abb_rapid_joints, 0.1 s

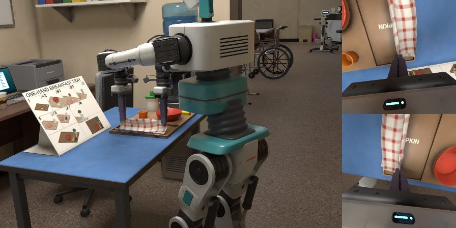R joints 64 17 -83 106 68 -91 61, 352 2 823, -4 8 -100, 42 -90 -8, 3. L joints 80 12 -94 60 84 -84 -106, 553 98 823, -4 7 -100, -43 90 8, 2. Torso joints 366. Base. Camera -967 1149 1331, 72 -65 -26, -68 -73 -4
T_ROB_R: MoveAbsJ [64.1,17.3,-83.1,106.0,68.2,-91.2,61.0], vmax, fine, tool0;
T_ROB_R: g_MoveTo 2.9;
T_ROB_L: MoveAbsJ [80.1,12.1,-94.2,59.7,83.6,-84.3,-105.9], vmax, fine, tool0;
T_ROB_L: g_MoveTo 2.5;
Set_torso [366.0];
Set_base [0.0,0.0,0.0];

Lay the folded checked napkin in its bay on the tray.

T_ROB_R: MoveAbsJ [64.4,18.3,-85.3,105.2,65.9,-92.6,60.2], vmax, fine, tool0;
T_ROB_R: g_MoveTo 5.8;
T_ROB_L: MoveAbsJ [78.1,10.4,-92.9,57.1,82.6,-79.8,-106.9], vmax, fine, tool0;
T_ROB_L: g_MoveTo 4.9;
